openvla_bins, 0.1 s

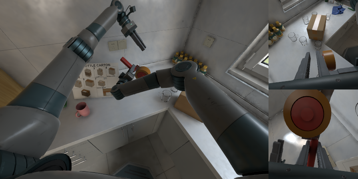R -13 -163 713, 30 -69 66, -61 39 69, 22. L 62 -280 646, 64 66 39, -30 69 -66, 19. Base. Head 12 46. Camera 695, 0 -69 -72

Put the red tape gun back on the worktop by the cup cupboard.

128 128 128 128 128 128 0 128 128 128 128 128 128 39 119 124 141 128 128
